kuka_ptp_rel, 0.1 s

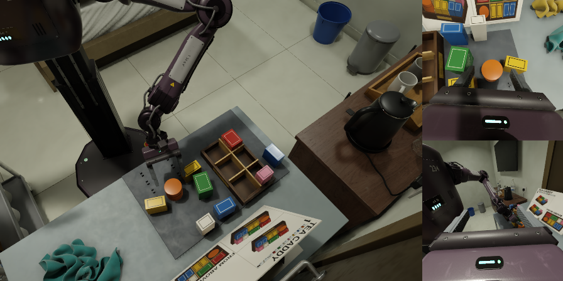R joints 37 97 -55 136 -3 52 -104, 318 -98 477, -8 99 -7, 99 8 -11, 110. L joints 63 67 -115 114 2 -49 -78, 462 268 118, 65 6 -75, 9 -100 -1, 82. Torso joints 896. Base. Camera 845 272 1015, -46 16 -87, 29 96 2

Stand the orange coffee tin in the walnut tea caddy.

L: PTP_REL {A1 -0.32, A2 -0.79, A3 -0.07, A4 -1.33, A5 0.33, A6 0.57, A7 0.13}
